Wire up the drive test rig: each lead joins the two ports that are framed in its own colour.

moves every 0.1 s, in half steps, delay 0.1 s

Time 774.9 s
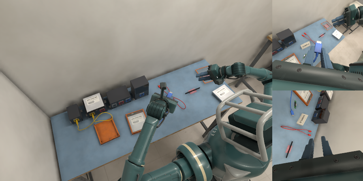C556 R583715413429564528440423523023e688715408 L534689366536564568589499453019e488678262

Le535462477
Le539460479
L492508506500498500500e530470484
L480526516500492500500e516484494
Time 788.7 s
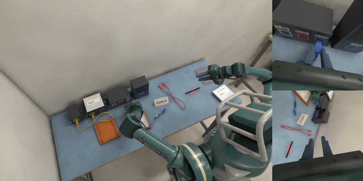C556 R583715413429564528440423523023e688715408 L477787414471566569592500539019e486692328

L497502507
L497500507
hold
L499500503
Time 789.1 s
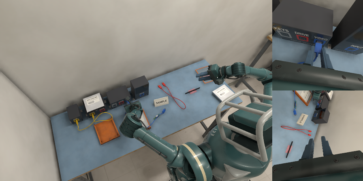C556 R583715413429564528440423523023e688715408 L477787415471567569592499539019e487693329

hold
hold
L497500507
L493498512e510496515
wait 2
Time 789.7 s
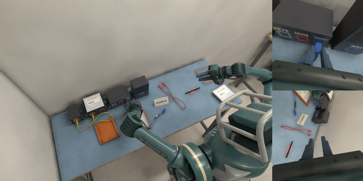C556 R583715413429564528440423523023e688715408 L477787415472567568592499539019e488692331

L493498512
hold
hold
L498498501
L503498491e487504480
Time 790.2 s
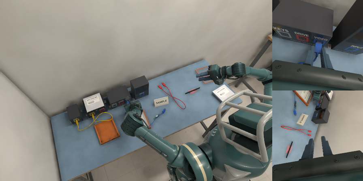C556 R583715413429564528440423523023e688715408 L477787415471567568592499539019e488691331

L508500480e482506473
L511502473e483506475
L508500483e490500482
Le496502493
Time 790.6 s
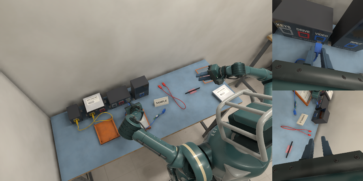C556 R583715413429564528440423523023e688715408 L479787411471566569592500539019e485692326

hold
L500500500
L501498497
L503480486
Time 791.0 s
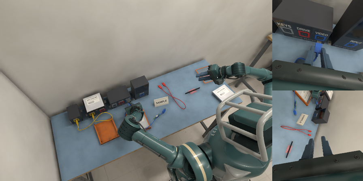C556 R583715413429564528440423523023e688715408 L479787411471566569592499539019e485692326

L507456474501500502500
L511432459504498502500
L512422451
L510432454
